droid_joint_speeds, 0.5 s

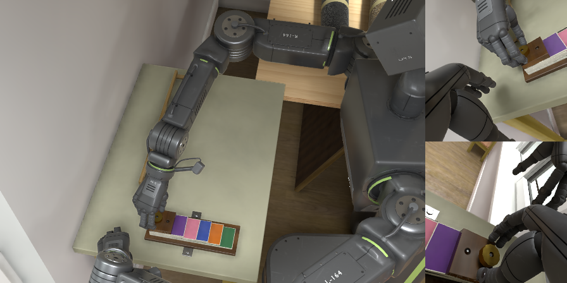R joints 93 15 -108 83 93 -36 4, 546 76 55, 0 1 -100, 44 90 1, 35, tips 12 15 104, 19 63 105, 6 63 105, -9 33 56, -18 33 50. L joints 87 44 -95 68 128 -62 -65, 598 197 88, 0 -7 -100, -20 98 -7, 81, tips 13 10 103, 18 -89 104, 3 -90 105, -11 -90 102, -24 -88 86. Torso joints 668. Base. Camera 414 655 1117, 1 -60 -80, -100 -3 1

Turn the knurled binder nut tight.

[0.00, 0.00, 0.00, -0.01, 0.01, -0.01, -0.01, 0.75, -0.001, 0.017, 0.000, -0.001, -0.019, 0.000, 0.000, -0.015, 0.000, 0.000, 0.000, 0.000, 0.000, 0.000, 0.000, 0.00, 0.00, 0.00, 0.00, 0.00, 0.00, 0.00, 0.00, 0.000, 0.000, 0.000, 0.000, 0.000, 0.000, 0.000, 0.000, 0.000, 0.000, 0.000, 0.000, 0.000, 0.000, 0.000, 0.000, 0.000, 0.000, 0.000]
